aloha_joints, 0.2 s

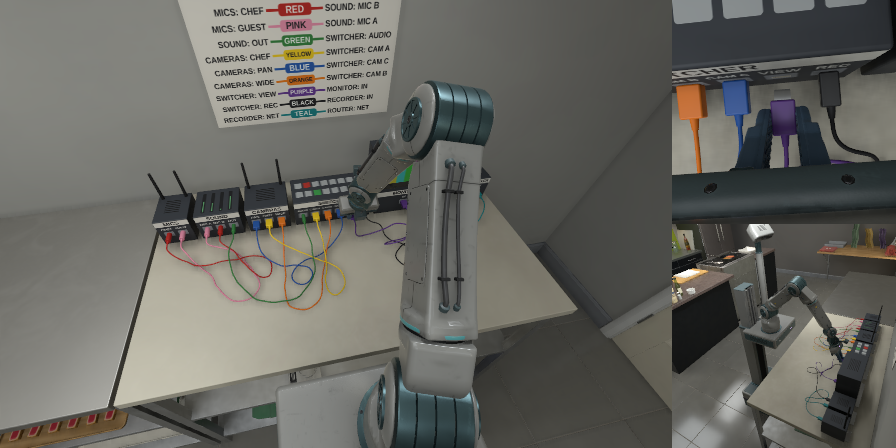R joints 19 42 16 109 -59 8 49, 639 -53 56, 43 -1 -90, -1 -100 0, 20. Torso joints 587. Base. Camera 1 133 738, 66 -13 -74, -20 -98 0
[0.327, 0.731, 0.283, 1.905, -1.028, 0.148, 0.850, 0.18, 0.587, 0.000, 0.000, 0.000]

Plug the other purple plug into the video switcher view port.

[0.332, 0.736, 0.288, 1.904, -1.090, 0.147, 0.902, 0.00, 0.588, 0.000, 0.000, 0.000]
